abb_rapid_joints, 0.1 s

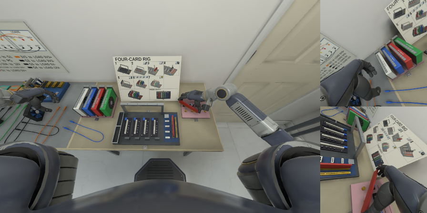R joints 68 58 -91 100 72 -59 -22, 465 -182 88, 0 2 -100, 65 76 1, 96, tips 16 -22 117, 22 122 115, 4 110 121, -12 111 119, -29 109 99. L joints 103 71 -72 92 81 -73 -17, 391 531 208, 0 0 -100, -100 0 0, 37, tips 15 -21 124, 24 -73 125, 7 -73 125, -10 -40 66, -22 -39 60. Torso joints 619. Base. Head 0 57. Camera 102 1 646, 54 0 -84, 0 -100 0
T_ROB_R: MoveAbsJ [68.2,57.8,-91.2,100.4,72.1,-59.0,-21.6], vmax, fine, tool0;
T_ROB_R: g_MoveTo 96.0;
T_ROB_R: Set_thumb [15.9,-22.3,117.3];
T_ROB_R: Set_index [21.7,122.4,114.5];
T_ROB_R: Set_middle [4.0,109.8,121.4];
T_ROB_R: Set_ring [-12.3,110.9,119.0];
T_ROB_R: Set_little [-28.5,108.6,99.4];
T_ROB_L: MoveAbsJ [102.7,71.2,-71.5,92.1,81.1,-72.6,-16.6], vmax, fine, tool0;
T_ROB_L: g_MoveTo 36.7;
T_ROB_L: Set_thumb [14.7,-21.2,124.4];
T_ROB_L: Set_index [23.9,-72.8,125.3];
T_ROB_L: Set_middle [6.6,-73.0,125.2];
T_ROB_L: Set_ring [-9.9,-39.8,65.8];
T_ROB_L: Set_little [-21.6,-38.8,59.8];
Set_torso [618.8];
Set_base [0.0,0.0,0.0];
Set_head [-0.1,57.3];

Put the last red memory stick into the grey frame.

T_ROB_R: MoveAbsJ [72.0,54.2,-95.1,108.7,58.6,-58.8,-4.6], vmax, fine, tool0;
T_ROB_R: Set_thumb [14.9,-20.3,117.3];
T_ROB_R: Set_index [20.7,104.4,121.5];
T_ROB_R: Set_middle [4.0,111.3,121.2];
T_ROB_R: Set_little [-28.5,108.7,99.6];
T_ROB_L: g_MoveTo 36.8;
T_ROB_L: Set_thumb [14.9,-21.1,124.4];
T_ROB_L: Set_index [23.9,-72.9,125.3];
T_ROB_L: Set_middle [6.5,-73.1,125.2];
T_ROB_L: Set_ring [-9.9,-39.8,65.7];
T_ROB_L: Set_little [-21.3,-38.7,59.8];
Set_base [0.0,0.1,0.0];
Set_head [-0.2,57.2];
